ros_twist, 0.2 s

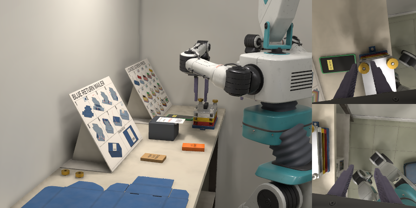R 291 -110 148, 0 0 -100, -82 -58 0, 54. L 537 -36 106, 0 0 -100, -78 -63 0, 35. Base. Camera -1026 1425 561, 78 -59 -22, -60 -80 1

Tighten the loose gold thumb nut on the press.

right_twist: {linear: {x: 0.000, y: 0.000, z: 0.000}, angular: {x: 0.00, y: 0.00, z: 0.00}}
right_gripper: {position: 0.054}
left_twist: {linear: {x: 0.000, y: 0.000, z: 0.002}, angular: {x: 0.00, y: 0.00, z: 2.09}}
left_gripper: {position: 0.035}
cmd_vel: {linear: {x: 0.000, y: 0.000}, angular: {z: 0.00}}
